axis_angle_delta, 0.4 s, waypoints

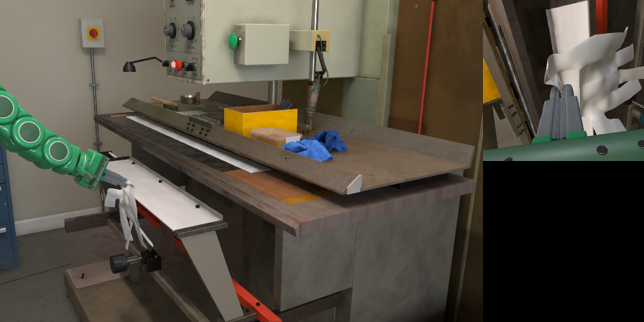R 695 295 892, 86 8 -50, -50 -5 -86, 2. Camera 306 -976 1295, 51 82 -25, 85 -52 1

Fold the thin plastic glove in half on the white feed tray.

position: 4.1 0.1 0.6; rotation: -0.31 -0.05 0.95 0.6; gripper: 0.5
